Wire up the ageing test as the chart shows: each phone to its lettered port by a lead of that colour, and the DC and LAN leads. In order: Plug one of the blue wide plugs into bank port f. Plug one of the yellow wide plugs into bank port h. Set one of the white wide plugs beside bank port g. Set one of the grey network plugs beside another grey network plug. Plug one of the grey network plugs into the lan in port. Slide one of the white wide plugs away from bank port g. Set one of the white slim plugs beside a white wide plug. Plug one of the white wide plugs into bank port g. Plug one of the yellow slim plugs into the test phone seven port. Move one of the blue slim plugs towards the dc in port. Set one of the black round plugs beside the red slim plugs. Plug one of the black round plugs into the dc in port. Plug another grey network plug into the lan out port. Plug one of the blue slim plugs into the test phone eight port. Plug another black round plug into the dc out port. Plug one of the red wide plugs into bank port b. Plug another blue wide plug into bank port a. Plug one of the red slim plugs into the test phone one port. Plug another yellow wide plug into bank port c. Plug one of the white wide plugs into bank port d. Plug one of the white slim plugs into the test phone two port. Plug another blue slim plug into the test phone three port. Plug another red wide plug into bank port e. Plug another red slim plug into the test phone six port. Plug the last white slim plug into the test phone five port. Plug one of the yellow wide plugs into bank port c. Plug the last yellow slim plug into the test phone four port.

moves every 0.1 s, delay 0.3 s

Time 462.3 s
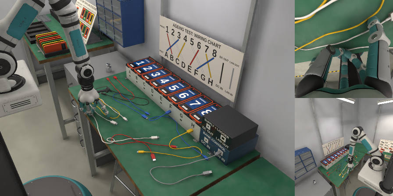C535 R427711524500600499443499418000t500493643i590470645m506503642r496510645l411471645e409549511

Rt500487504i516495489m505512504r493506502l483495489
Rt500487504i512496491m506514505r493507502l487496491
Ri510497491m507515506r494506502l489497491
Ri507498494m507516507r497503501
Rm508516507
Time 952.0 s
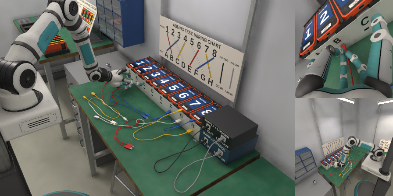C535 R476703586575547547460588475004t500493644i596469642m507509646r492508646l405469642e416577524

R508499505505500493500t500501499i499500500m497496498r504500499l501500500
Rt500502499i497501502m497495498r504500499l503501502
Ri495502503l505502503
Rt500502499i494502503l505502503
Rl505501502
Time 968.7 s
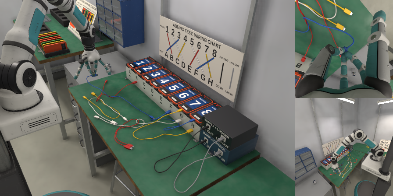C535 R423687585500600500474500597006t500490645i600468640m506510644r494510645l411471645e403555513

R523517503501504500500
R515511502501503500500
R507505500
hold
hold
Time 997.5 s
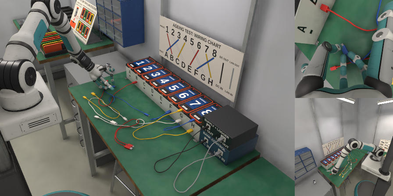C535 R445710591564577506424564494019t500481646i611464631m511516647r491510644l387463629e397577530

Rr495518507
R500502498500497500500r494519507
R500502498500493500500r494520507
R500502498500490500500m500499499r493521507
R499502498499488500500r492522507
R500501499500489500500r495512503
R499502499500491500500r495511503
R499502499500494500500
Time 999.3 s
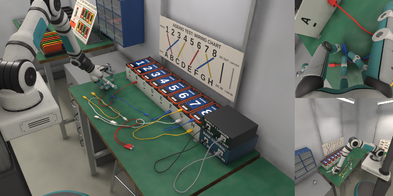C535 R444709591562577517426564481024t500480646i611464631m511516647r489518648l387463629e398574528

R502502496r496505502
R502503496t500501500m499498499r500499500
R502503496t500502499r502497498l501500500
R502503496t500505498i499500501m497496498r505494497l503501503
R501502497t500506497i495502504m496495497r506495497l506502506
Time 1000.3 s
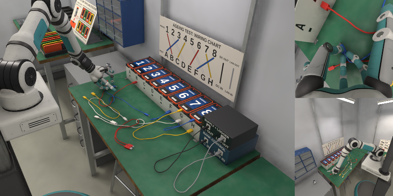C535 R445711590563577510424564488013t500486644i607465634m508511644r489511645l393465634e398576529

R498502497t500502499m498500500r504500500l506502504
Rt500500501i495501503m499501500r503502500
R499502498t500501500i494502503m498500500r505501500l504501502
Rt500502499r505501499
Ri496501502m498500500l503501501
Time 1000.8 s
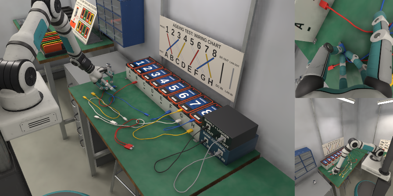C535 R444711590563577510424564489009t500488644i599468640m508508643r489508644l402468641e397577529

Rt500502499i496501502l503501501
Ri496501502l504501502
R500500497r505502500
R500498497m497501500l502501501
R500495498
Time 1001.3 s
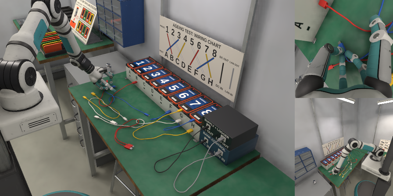C535 R444712590563577510424564488006t500490643i592470644m508506643r489506643l408470644e397577530

R500492498
R500489499t500501500r505500499
R500487499
R500488499m497499499
R500492499
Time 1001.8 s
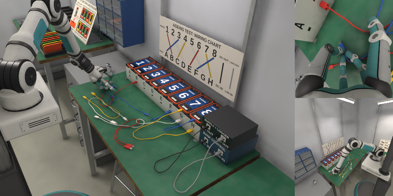C535 R444710589563577510424564488006t500490643i589471645m508507644r490508644l411471645e397576529

hold
hold
hold
hold
hold
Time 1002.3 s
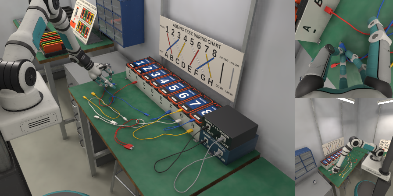C535 R444706589563577510424564488005t500491643i589471645m508508645r491508645l411471645e397572527

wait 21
R500501498500501503500
R501504499499501507500
R501505499499501508500
R501506499499501507500
R500505499
R499505499500500502500
R498504499
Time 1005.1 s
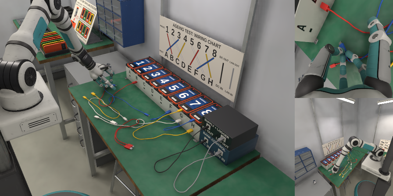C535 R444708589557582508419558489005t500491643i589471645m508508645r491508645l411471645e399572527

R499503498
R499502499
R499500499
R499497499500500499500
R500494499500500498500
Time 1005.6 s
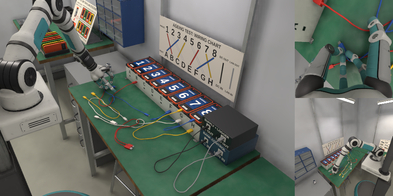C535 R444711589554584508417554489005t500491643i589471645m508508645r491508645l411471645e400574528

R501492499501500497500
R501491498501500496500
R500491498501500492500
R498491498502500489500
R497491499502500488500
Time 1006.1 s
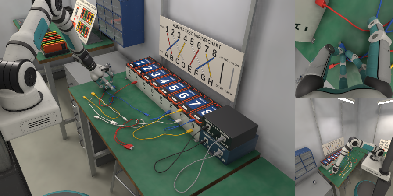C535 R444710589556582508418557489005t500491643i589471645m508508645r491508645l411471645e399574528

R498492499502500489500
R499496499501500493500
hold
R500499499
hold
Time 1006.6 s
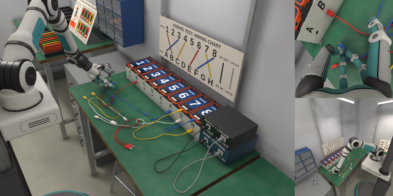C535 R444705589570571510430570490005t500491643i589471645m508508645r491508645l411471645e394574529

hold
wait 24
R501500499500500504500
R501501499499500509500
R502502498498500514500
R502503498497500516500
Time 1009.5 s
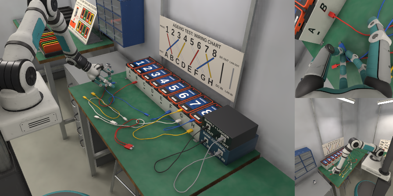C535 R444705589571570510431571490005t500491643i589471645m508508645r491508645l411471645e394575529

R502504499498500515500
R501505500499500512500
R500505499499500507500
R499505498
R498505499
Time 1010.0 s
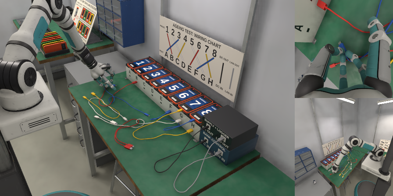C535 R444708589551585507415552488005t500491643i589471645m508508645r491508645l411471645e400572526

R498504499
R498503499
hold
R500499498501500499500
R501496498501500498500
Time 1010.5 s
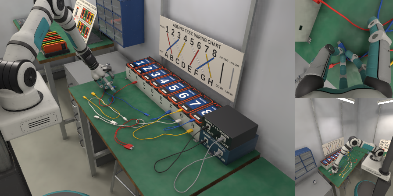C535 R444711589548588506413548488005t500491643i589471645m508508645r491508645l411471645e402573527

R501493499501500497500
R501490500501500495500
R504490502502497493500
R507491505503494491500
R510492507504492490500
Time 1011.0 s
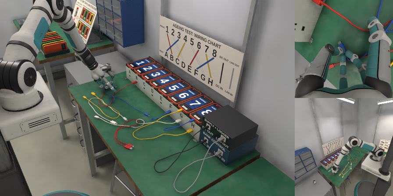C535 R444710589551586507415552488005t500491643i589471645m508508645r491508645l411471645e401573527

R512493509504490489500
R514493510504490489500
R514494510505490489500
R513494510505490490500
R513496509505490491500
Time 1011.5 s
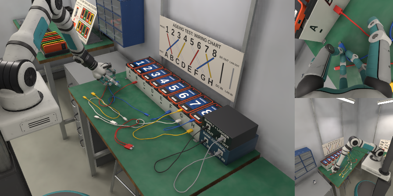C535 R450706594563575520427566481005t500491643i589471645m508508645r491508645l411471645e400572527

R513497508504492494500
R512499506503493497500
R511499505503494498500
R510500504503495499500
R508500504503496499500
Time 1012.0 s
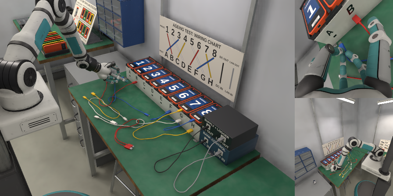C535 R456704599569564535441577476005t500491643i589471645m508508645r491508645l411471645e403575528

R506499503502496499500
R504499500
hold
hold
hold
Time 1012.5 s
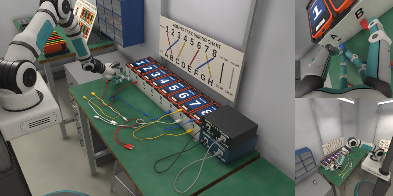C535 R462704603566560544445580474005t500491643i589471645m508508645r491508645l411471645e407577527

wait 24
R501499500502500501500
R502499500504500502500
R504498500505500502500
R504498500505500502500
R503499500
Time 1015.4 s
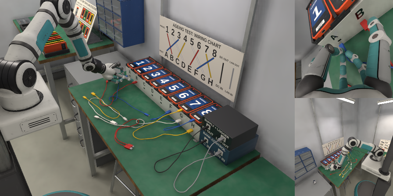C535 R462704603566560545445580475005t500491643i589471645m508508645r491508645l411471645e407577527

R502501500502500501500
R501501500
R501501500
R501500501
R501500501
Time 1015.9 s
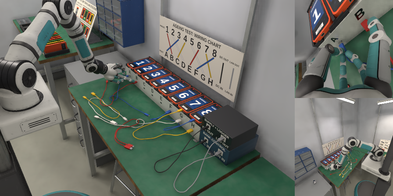C535 R464704604564559549442579480005t500491643i589471645m508507645r491508645l411471645e409577527

R501500500
hold
R501499500
hold
Rm496498498
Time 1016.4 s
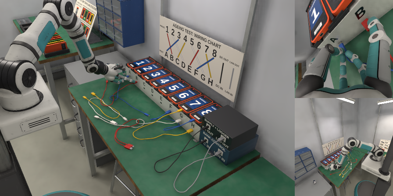C535 R464705604564559549442579480005t500491643i589471645m508508645r491508645l411471645e410578527

hold
hold
hold
hold
hold
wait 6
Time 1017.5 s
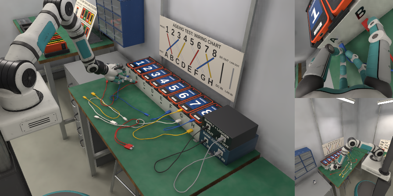C535 R464706605564559549442579480005t500491643i589471645m508508645r491508645l411471645e410579527

hold
hold
hold
hold
hold
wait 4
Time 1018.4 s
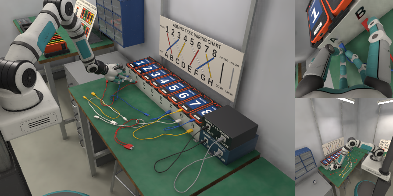C535 R464706605564559549442579480005t500491643i589471645m508508645r491508645l411471645e410579527

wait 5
R499498498500500499500
R498498497
R498498497500500499500
R499498497
hold
R500498498
R500499499
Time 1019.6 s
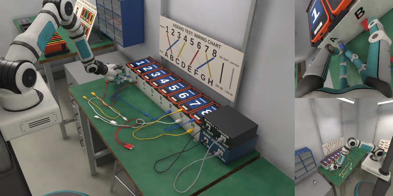C535 R464705604565558549443580480005t500491643i589471645m508507645r491508645l411471645e409578528

R501500500
R501501500
R501501500
hold
R501499500
hold
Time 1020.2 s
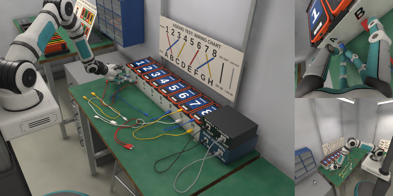C535 R464706604565558549443580480005t500491643i589471645m508507645r491508645l411471645e410579528

hold
hold
hold
hold
hold
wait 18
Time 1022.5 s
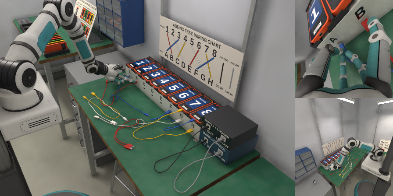C535 R465706605565558549443580480005t500491643i589471645m508507645r491508645l411471645e410579528

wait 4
R500499499
R499499498501500499500
hold
R499499498501500500500
R500499499
hold
R501499500
R502498500
R503498500
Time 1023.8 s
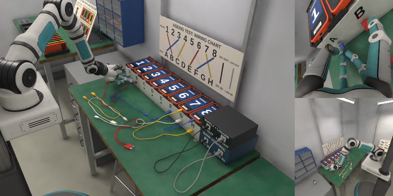C535 R464706604565557549444580481005t500491643i589470645m508507645r491508645l411471645e410579528

R503499501
R502499501
Rr504498498
hold
hold
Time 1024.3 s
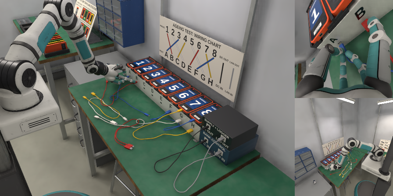C535 R465706605565558549444580481006t500491643i589470645m508508645r491508645l411471645e410580528

hold
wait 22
R502497500
R502496500501500499500
R502495500502500496500
R503495501503500494500
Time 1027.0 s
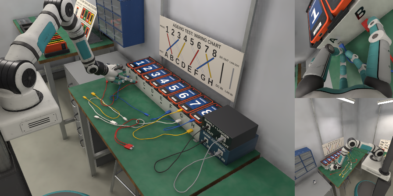C535 R465706605565558549444580481006t500491643i589470645m508508645r491508645l411471645e410580528

R504496502504500493500m496498498
R506496503505501492500r504498498
R508496504505501491500t500498501i503499499m497499499r503499499l497499499
R509497504505501491500i505499497l495498497
R510497505505501492500t500499501i506498497l494498497
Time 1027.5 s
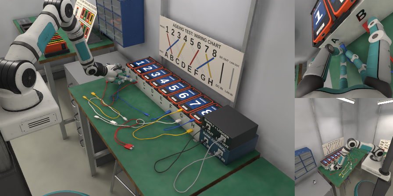C535 R465705605569552551449584483007t500491643i589471645m509509645r491510645l411471645e409581529

R510496506504502493500i505499497l495498497
R509494506504501495500i504499498l496499498
Rm496492497r503492497
hold
R509494506502501498500
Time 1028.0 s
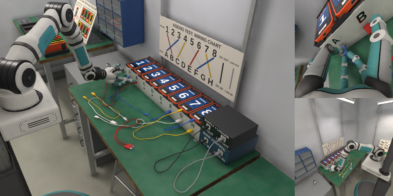C535 R466705605575541553459591488015t500490644i595469642m510515647r491516647l405469642e408587531

hold
hold
hold
hold
hold
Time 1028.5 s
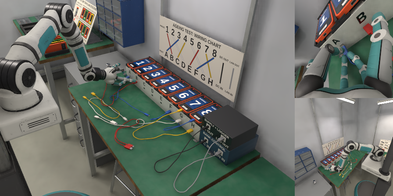C535 R466705605575539553460591489016t500490644i597468641m510516647r491516647l403469641e408588532

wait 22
R509493505
R508492505
hold
R508492505501501497500
R508492505
hold
R508495505
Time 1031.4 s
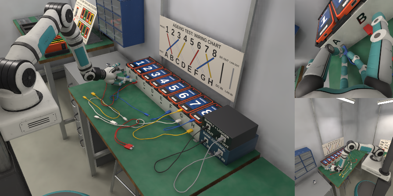C535 R466705605575539553460591489015t500490644i597468641m509516647r491516647l403469641e408587532

Rt500501499i498500501m495495497r504494497l501500501
Rt500502499i496501502m495495497l504501502
Ri495501502
Ri495502503m495495497
Ri496502502l504501502
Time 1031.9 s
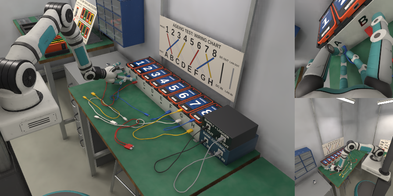C535 R466704605576538552461592489011t500490644i597468641m509511646r491512646l403469641e408587531

Rl504501502
Ri498501501r505495497
hold
hold
Ri499500500
hold
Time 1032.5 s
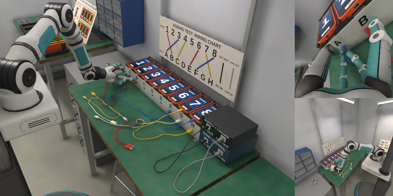C535 R466704605576538552461592489009t500492643i590471645m509511646r491511646l410471645e408587532

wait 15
R504497502
R502497501500500498500t500498501m496497498r504497498
R500498499498499498500t500499500i501500500m495496497r505496497
R498498498497499498500t500498501m496497498r504497498
R498497498497500499500t500501499m495496497r505496497
R497497498497500499500t500495503i523492484m500502501r501502501l477493484
R497496498496500500500i518494489
R497497498496500500500t500493503i516495489m501505501r499504501
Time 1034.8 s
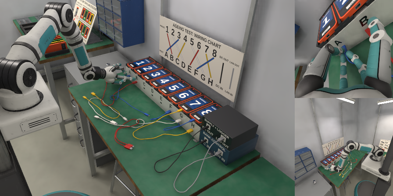C535 R466704605577539551463592486009t500490643i590471645m509510646r491511646l410471645e407587532

R498497498497500501500i508498494m501505500r499504500
R498496498496500502500m500503500r499501500
R496491496494500505500t500496500i502499498m503505500r498502500
R493487495492500510500t500498500m501501500r499500500
R489484495491502517500t500496500m503502500r497503500
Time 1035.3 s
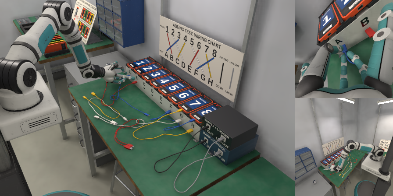C535 R465703605577542549463591480018t500484647i611464631m510514647r490514647l388464630e406585531

R485484497492504523500
R483489501495506523500m501501500
R483496504498508520500
R484500505499509518500
R485499505499510517500
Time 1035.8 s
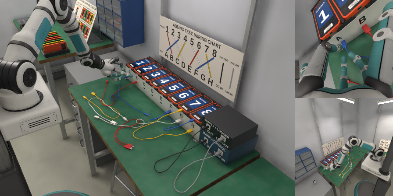C535 R460698603565565540442576470026t500479647i612464630m513517647r488517647l388464629e405571525

R486499505498510516500
R485501505498510516500
R485502504498510516500
R485502504497510516500
R484502505496511516500
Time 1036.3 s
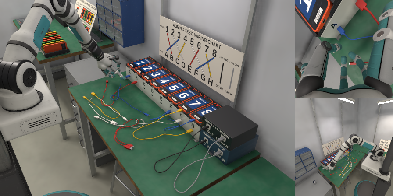C535 R451698606546584528417552480028t500478647i612463630m513518647r487518647l388464629e405568523

R483502506495512516500
R481502507493513518500
R480503507490513520500
R483502506491510517500
R489501504493507512500
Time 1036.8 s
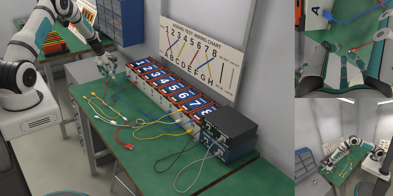C535 R442700609524596515403525496028t500478647i612463630m513518647r487518647l388464629e407572525

R495499501
R498499499499501502500
hold
hold
hold
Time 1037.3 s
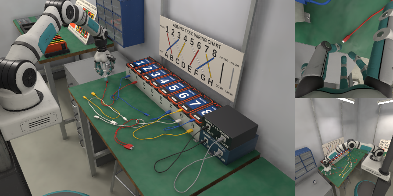C535 R434701612501600500401501511028t500478647i612463630m513518647r487518647l387464629e409583529

R502501496500498500500
R503504492500496500500
R504508488500493500500
R505511486501490500500
R504513486500491500500
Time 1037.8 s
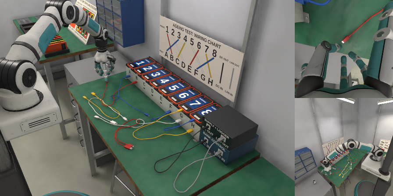C535 R435702611500600500400500509028t500478647i612463630m513518647r487518647l387464629e410583529

R503514489500493500500
R502513494
R501510497
R500506499
R499504499
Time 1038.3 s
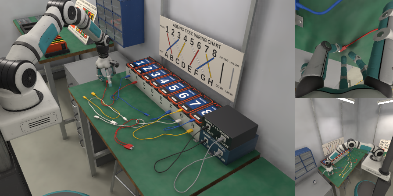C535 R437709606500600500400500494028t500478647i612463630m513518647r487518647l387464629e412583529

R499502499
hold
Rt500504500m498497500r503497500
Rt500505500m497496500r503496500
Rt500505500m497496500r503496500
Rt500505500m496496500r503496500
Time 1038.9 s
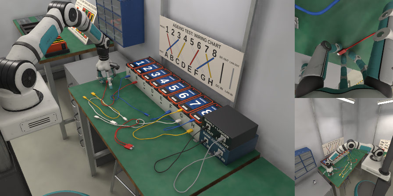C535 R437712605500600500400500494027t500478647i612463630m513517647r487517647l387464629e412585530

Rt500505500m497496500r503496500
Rt500505500m497496500r503496500
Rt500505500m497495500r504495500
Rt500504498m498497498r502497498
Rt500511493i498501501m494492494r506492494l503501503
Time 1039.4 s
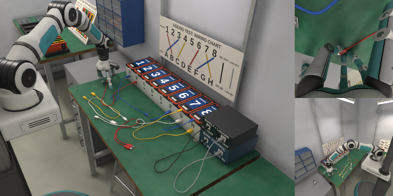C535 R437712606500600500400500494014t500486647i612463630m509512647r491512647l387464629e412585530

Rt500517488i495502504m490487489r509487489l505501504
Rt500518487i493502506m490486489r510486489l506502505
R500500498t500513491i495502504m493488492r507489492l506502505
Rt500507495m496492495r505493495l506502505
Rt500505497i501500499m496494496l506502504
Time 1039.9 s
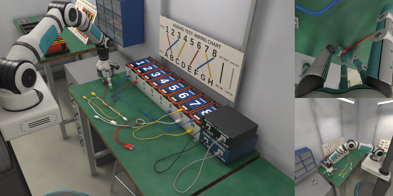C535 R437712606500600500400500494008t500489646i608465634m507511646r493510646l390464631e412585530

Rt500506497m495493496r505493496l506502504
R500499498t500507496m495493495r505493495l506502504
R500495498500501500500t500508495i503499498r506492494
R499493498500507500500t500509494m494492494l504501503
R498491499500516500500t500510494i502499498m493492494r507491494l504501502
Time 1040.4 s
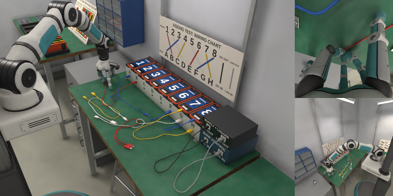C535 R437712606500600500400500494003t500493643i600468640m506508645r494508645l399467638e412585530

R497493500500525500500t500511493m493491493r507491493l504501502
R497496501500531500500t500512492i499500500r508490492l503501502
R497498501500534500500t500513491i496501503m492490492l503501502
R497499500500535500500i493502504m491490492l503501502
R496499500500535500500
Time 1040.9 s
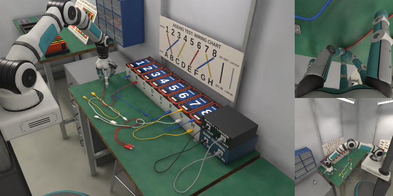C535 R436709606500600500401500517002t500492644i602467639m506507645r494508645l406469642e412583529

R496499500500535500500i497501501r508489491l502501501
R497499500500535500500i496501502
R497499500500534500500i495502502l502501500
R496501500500526500500
R496503499500513500500
